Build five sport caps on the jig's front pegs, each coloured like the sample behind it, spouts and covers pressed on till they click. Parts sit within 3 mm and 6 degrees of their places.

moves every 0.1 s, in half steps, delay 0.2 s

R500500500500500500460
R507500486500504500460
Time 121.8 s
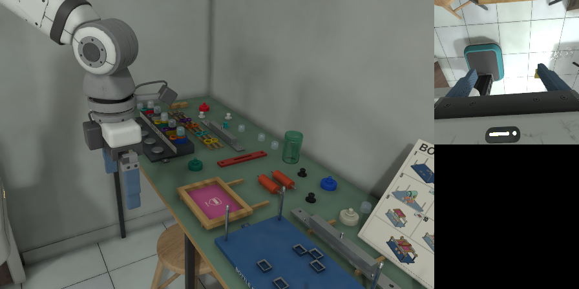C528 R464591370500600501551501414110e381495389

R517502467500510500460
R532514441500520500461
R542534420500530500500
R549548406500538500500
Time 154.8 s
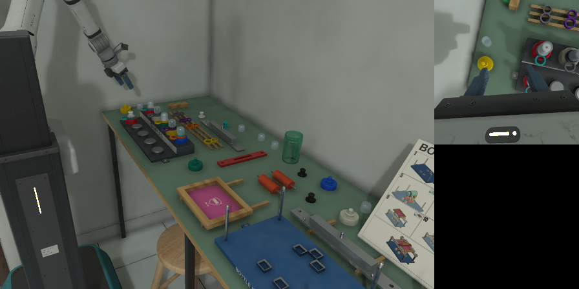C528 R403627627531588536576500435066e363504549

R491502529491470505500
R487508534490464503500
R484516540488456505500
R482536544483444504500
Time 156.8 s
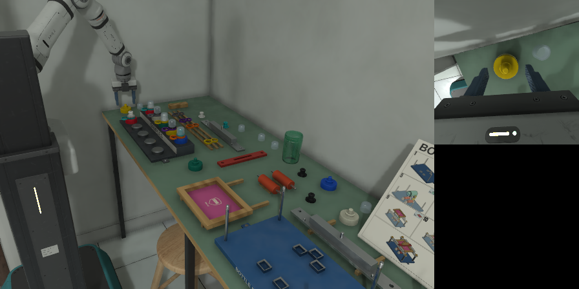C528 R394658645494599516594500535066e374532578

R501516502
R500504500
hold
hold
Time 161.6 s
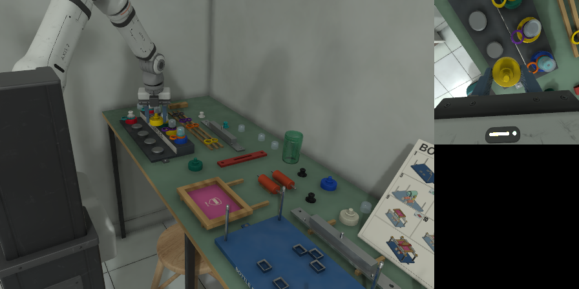C528 R451635542498598517600500510050e426514467

B471499501
B477499500
B484499499
B490499499
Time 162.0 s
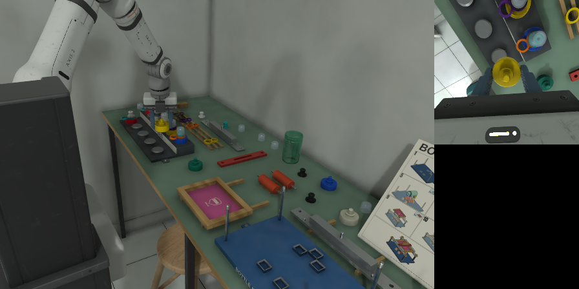C528 R457635531498598517599500511050e432514457

hold
hold
hold
R486504520500508500500 B500500500
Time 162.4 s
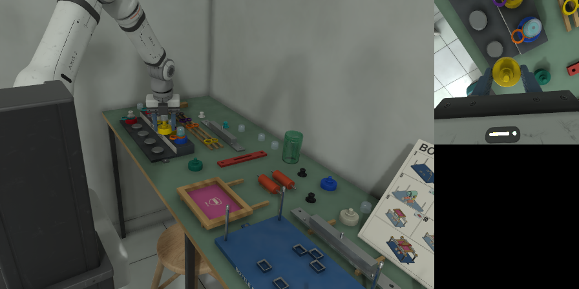C528 R459635528498598517599500511050e433514454

R470510544500518500500
R452528570500530500500
R442542583500540500500
R439552589500546500500
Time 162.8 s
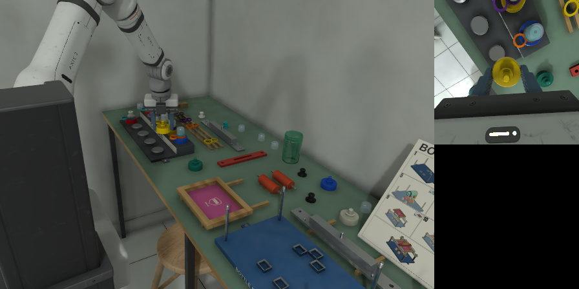C528 R455637533500599517600500502050e431518460

R442554583501546502500
R455550565501536502500
R471540543503524500500
R484524521
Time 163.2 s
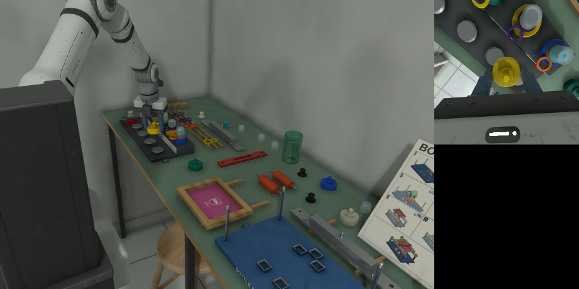C528 R443648551505599516596500472050e425530473

hold
R500500500500500500500
hold
hold
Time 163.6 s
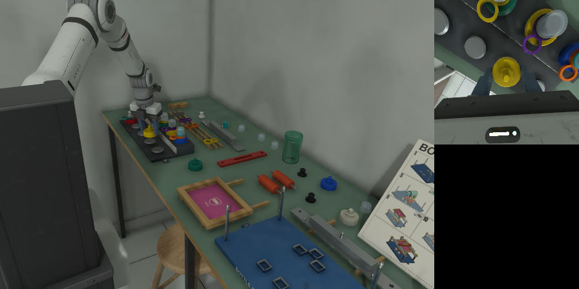C528 R440652555506598516594500465050e424533476

R499512493
R497524487
R497532490
R497530497
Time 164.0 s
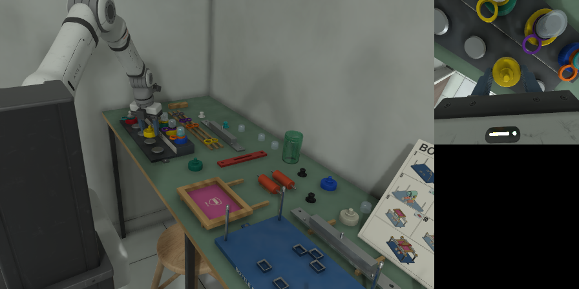C528 R440653554506599516594500465050e424533476

R499528498
R502524499
R499518498
R500514500
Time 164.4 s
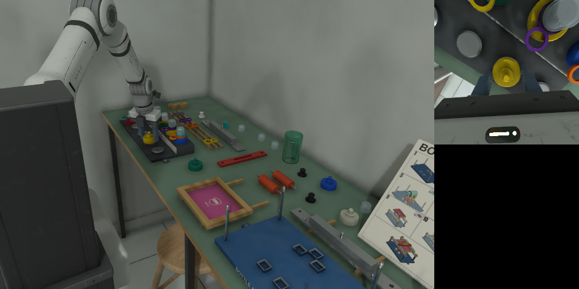C528 R440659553506598516594500465050e424536478

hold
hold
hold
R500500500500500500510
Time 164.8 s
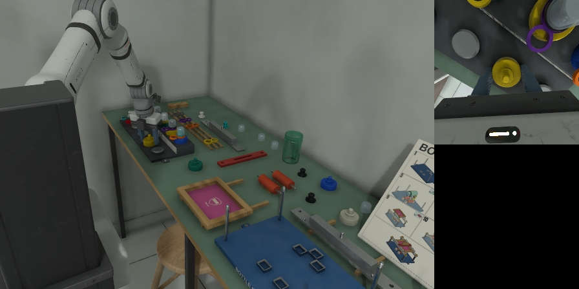C528 R440661553506599516594500465050e424537479

hold
hold
hold
R502482499
